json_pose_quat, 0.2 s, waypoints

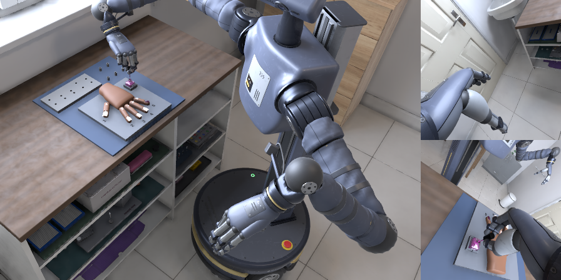R 454 -356 105, 0 14 -99, -47 87 12, 6, tips 15 36 125, 24 57 125, 6 56 126, -10 43 56, -22 42 51. L 351 457 232, 0 0 -100, -100 0 0, 96, tips 15 12 123, 21 -106 124, 4 -106 125, -13 -107 122, -28 -104 102. Base. Camera 622 866 1032, -27 -63 -73, -95 31 8
{"right": {"position": [0.454, -0.356, 0.105], "rotation": [0.017, -0.241, 0.968, 0.069], "gripper": 0.006, "thumb": [0.015, 0.036, 0.125], "index": [0.024, 0.057, 0.125], "middle": [0.006, 0.056, 0.126], "ring": [-0.010, 0.043, 0.056], "little": [-0.022, 0.042, 0.051]}, "left": {"position": [0.351, 0.457, 0.232], "rotation": [0.000, 0.707, -0.707, 0.000], "gripper": 0.096, "thumb": [0.015, 0.012, 0.123], "index": [0.021, -0.106, 0.124], "middle": [0.004, -0.106, 0.125], "ring": [-0.013, -0.107, 0.122], "little": [-0.028, -0.104, 0.102]}, "base": [0.000, 0.000, 0.000]}

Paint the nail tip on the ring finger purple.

{"right": {"position": [0.454, -0.357, 0.104], "rotation": [0.018, -0.240, 0.969, 0.064], "gripper": 0.000, "thumb": [0.015, 0.046, 0.122], "index": [0.022, 0.052, 0.123], "middle": [0.006, 0.051, 0.123], "ring": [-0.010, 0.044, 0.056], "little": [-0.021, 0.041, 0.051]}, "left": {"position": [0.351, 0.458, 0.232]}}
